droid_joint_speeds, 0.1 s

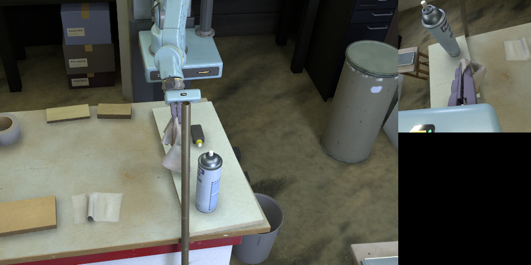R joints -2 34 -15 97 115 16 57, 743 -80 1082, 83 -2 -56, -2 -100 1, 2. Torso joints 541. Base. Camera 1818 -280 2034, -72 18 -67, 19 98 6

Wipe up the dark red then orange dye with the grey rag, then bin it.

[0.48, 0.30, 0.15, -0.32, -0.48, 0.25, 0.14, 1.00, 0.000, 0.000, 0.000, 0.00]
